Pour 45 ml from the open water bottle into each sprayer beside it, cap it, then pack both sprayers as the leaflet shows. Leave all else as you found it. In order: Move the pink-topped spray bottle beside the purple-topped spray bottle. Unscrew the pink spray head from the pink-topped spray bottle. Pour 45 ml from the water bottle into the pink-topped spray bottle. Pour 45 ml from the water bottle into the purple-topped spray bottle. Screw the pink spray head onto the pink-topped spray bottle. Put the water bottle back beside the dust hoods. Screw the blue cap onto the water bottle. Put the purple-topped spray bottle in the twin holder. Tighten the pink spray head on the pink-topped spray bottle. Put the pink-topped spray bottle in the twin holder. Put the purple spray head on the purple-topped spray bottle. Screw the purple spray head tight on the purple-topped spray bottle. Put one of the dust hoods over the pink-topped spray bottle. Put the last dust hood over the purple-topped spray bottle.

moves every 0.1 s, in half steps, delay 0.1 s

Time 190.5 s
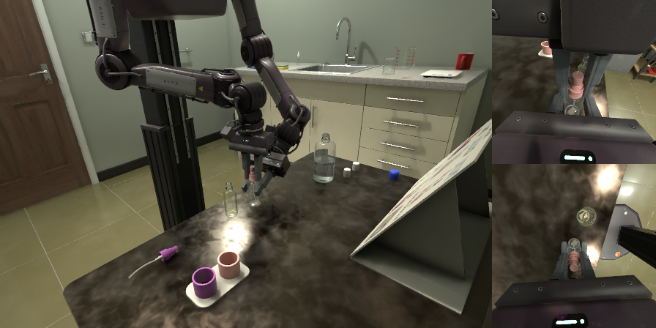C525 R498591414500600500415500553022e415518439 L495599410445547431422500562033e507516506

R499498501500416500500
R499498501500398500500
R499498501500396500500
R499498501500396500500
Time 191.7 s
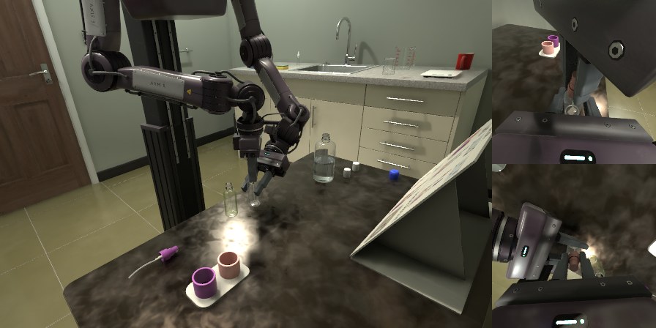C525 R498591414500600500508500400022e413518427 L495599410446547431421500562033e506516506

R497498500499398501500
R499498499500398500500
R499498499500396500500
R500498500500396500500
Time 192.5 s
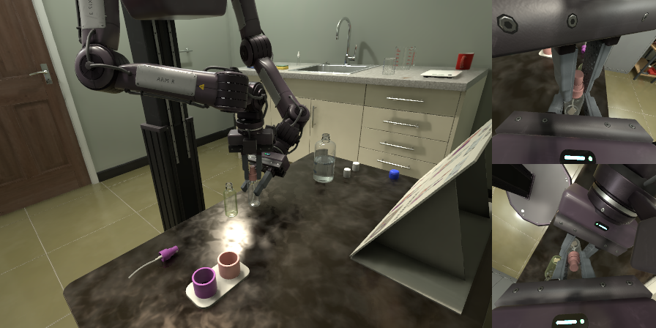C525 R498591414500600500600500509022e421514404 L495599410446547430421500561033e507516506

R500498500500398500500
R500498500500398500500
R500498500500398500500
R500498500500398500500
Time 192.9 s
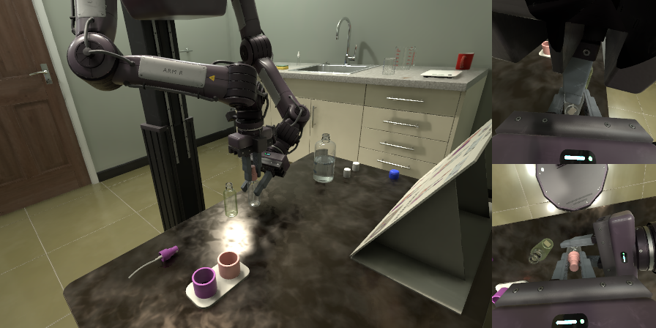C525 R498591414500600500564500577022e425509393 L495599410446547430421500561033e507516506

R500498500500396500500e522478465
R500498500499396499500
R500498500499398499500
R500498500499398501500
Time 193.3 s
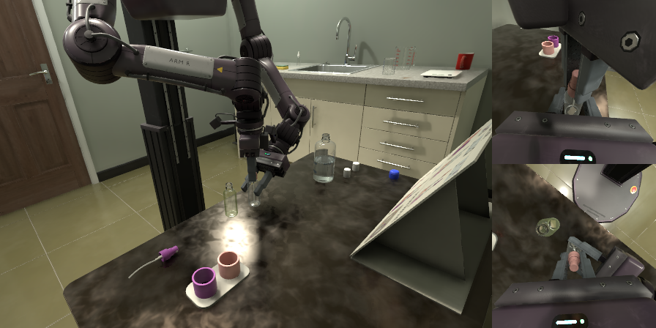C525 R498591414500600500490500599022e430504385 L495599410446547430421500561033e507516506

R501498501499404501500
R500498500500440500500
hold
hold
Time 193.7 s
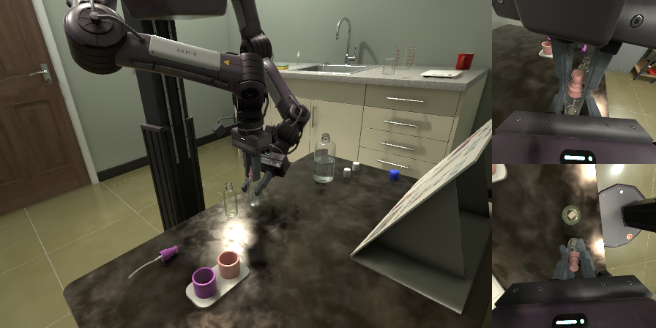C525 R498591413500600500439500579022e433500381 L495599410446547430421500561033e507516506

hold
R500498503500500500514
hold
hold
hold
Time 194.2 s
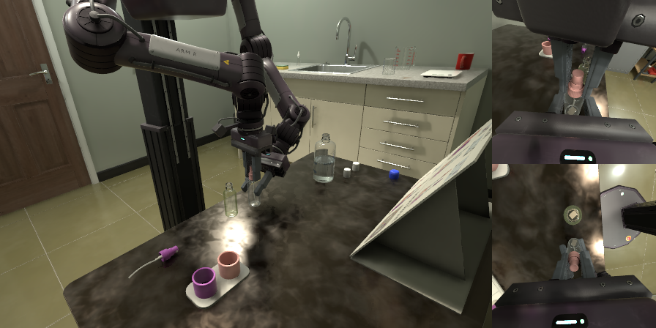C525 R498591413500600500439500579033e433500381 L495599410446547430421500561033e507516506

hold
hold
R499500501500524500500
R499500501500564500500e487518521
R499498501500590500500
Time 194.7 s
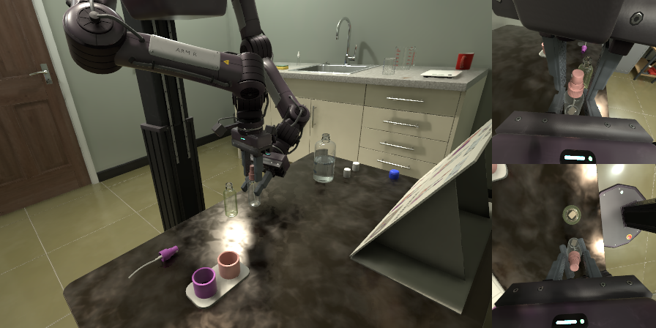C525 R498591413500600500450500587036e431502383 L495599410446547430421500561033e507516506

R500498503500600500500
R501500501499600499500
R499500501497600500500e483526537 L500502503
R499498501500600500500
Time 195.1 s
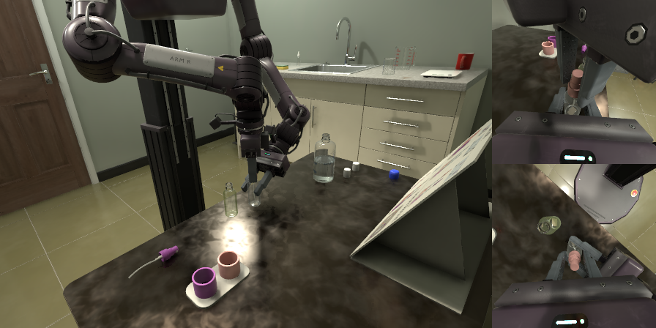C525 R498591413500600500523500597036e427507390 L495599410446547430421500561033e507516506

R499500501500600500500
R501500501500600500500
R500500503500600500500e482524551
R499498501500600500500
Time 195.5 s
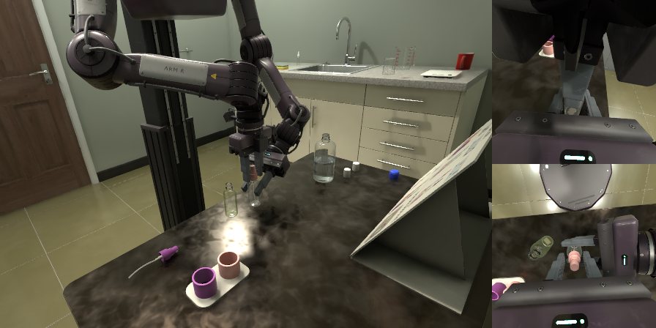C525 R498591414500600501584500554036e423512400 L495599410446547430421500561033e507516506

R501498496497602500500
R501500501499600499500
R500500503500600500500
R500498500500600500500
